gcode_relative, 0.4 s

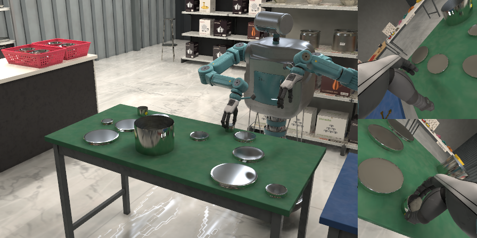R 535 -1 37, 0 0 -100, 100 0 0, 48, tips 16 14 124, 21 76 126, 4 77 125. L 534 300 229, 0 0 -100, -100 0 0, 87, tips 15 4 125, 21 -98 126, 4 -98 125. Base. Camera 2128 1047 803, -70 -62 -36, -66 75 -1

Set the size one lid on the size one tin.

T1 G91 G1 X0.0 Y0.0 Z0.0 A0.0 B0.0 C0.0 S54.8
T1 M100 (thumb) -0.9 -9.0 0.5
T1 M100 (index) 0.2 9.0 0.7
T1 M100 (middle) 0.0 4.5 0.9
T2 G91 G1 X0.0 Y0.0 Z0.0 A0.0 B0.0 C0.0 S87.1
